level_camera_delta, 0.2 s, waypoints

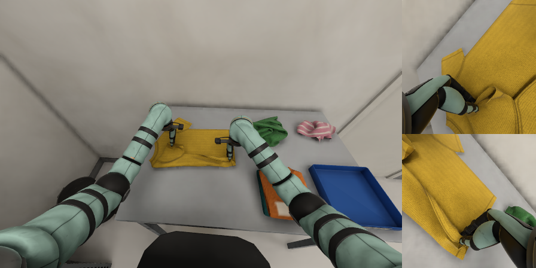R 123 576 358, -3 91 -42, 7 42 91, 0, tips 13 32 105, 18 41 105, 3 40 105. L -139 574 434, -3 91 -42, -7 -42 -90, 0, tips 11 -30 106, 15 -41 105, 6 -40 107. Base. Camera 605, -1 76 65, 100 1 0

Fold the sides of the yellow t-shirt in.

R500500500500500500501t505535480i496477486m501489493 L500502501500500500500t503480493i502510496m499508496 B500500500
